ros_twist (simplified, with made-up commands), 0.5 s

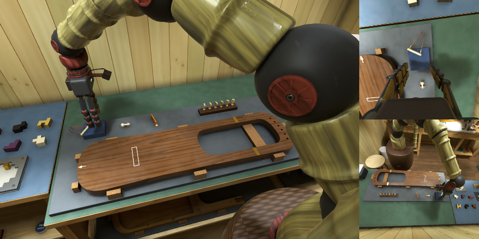R 593 487 95, -1 -1 -100, 100 -1 -1, 66. Camera -37 298 622, 72 -14 -68, -19 -98 0

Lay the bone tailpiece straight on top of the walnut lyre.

twist: {linear: {x: -0.014, y: 0.077, z: -0.003}, angular: {x: 0.01, y: -0.01, z: -0.66}}
gripper: {position: 0.066}
